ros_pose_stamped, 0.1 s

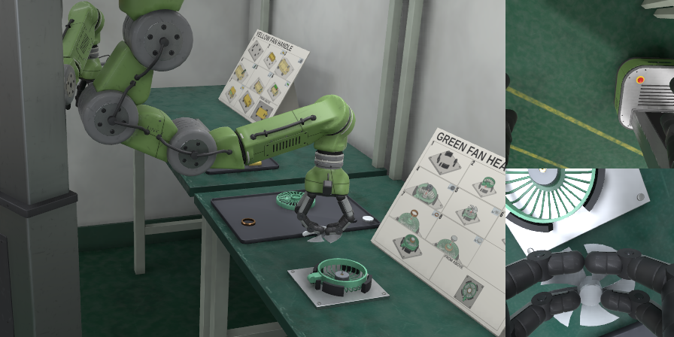R 365 -406 70, -11 -7 -99, -58 81 1, 0, tips 19 -11 128, 18 5 127, -18 16 131, -18 -16 130. L 406 426 156, 0 0 -100, 0 -100 0, 126, tips 18 74 147, 18 -74 147, -18 -74 147, -18 74 147. Base. Camera -843 -1190 745, 73 59 -35, 64 -76 5
right_pose: {position: {x: 0.3649, y: -0.4062, z: 0.0702}, orientation: {x: 0.306, y: -0.950, z: 0.017, w: 0.065}}
right_gripper: {position: 0.0000}
right_thumb: {thumb_x: 0.0187, thumb_y: -0.0110, thumb_z: 0.1277}
right_index: {index_x: 0.0184, index_y: 0.0048, index_z: 0.1265}
right_middle: {middle_x: -0.0184, middle_y: 0.0162, middle_z: 0.1308}
right_ring: {ring_x: -0.0184, ring_y: -0.0157, ring_z: 0.1305}
left_pose: {position: {x: 0.4055, y: 0.4259, z: 0.1559}, orientation: {x: 1.000, y: 0.000, z: -0.001, w: 0.001}}
left_gripper: {position: 0.1261}
left_thumb: {thumb_x: 0.0184, thumb_y: 0.0740, thumb_z: 0.1466}
left_index: {index_x: 0.0184, index_y: -0.0741, index_z: 0.1465}
left_middle: {middle_x: -0.0184, middle_y: -0.0741, middle_z: 0.1465}
left_ring: {ring_x: -0.0184, ring_y: 0.0741, ring_z: 0.1465}
base: {forward: 0.0000, left: 0.0000, turn_left: 0.000}

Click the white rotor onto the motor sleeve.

right_pose: {position: {x: 0.3381, y: -0.4516, z: 0.0698}, orientation: {x: 0.306, y: -0.949, z: 0.021, w: 0.068}}
right_thumb: {thumb_x: 0.0187, thumb_y: -0.0109, thumb_z: 0.1277}
right_index: {index_x: 0.0184, index_y: 0.0046, index_z: 0.1265}
right_middle: {middle_x: -0.0184, middle_y: 0.0062, middle_z: 0.1258}
right_ring: {ring_x: -0.0184, ring_y: -0.0057, ring_z: 0.1256}
left_pose: {position: {x: 0.4056, y: 0.4260, z: 0.1559}, orientation: {x: 1.000, y: 0.000, z: -0.001, w: 0.000}}
base: {forward: 0.0000, left: 0.0001, turn_left: 0.000}
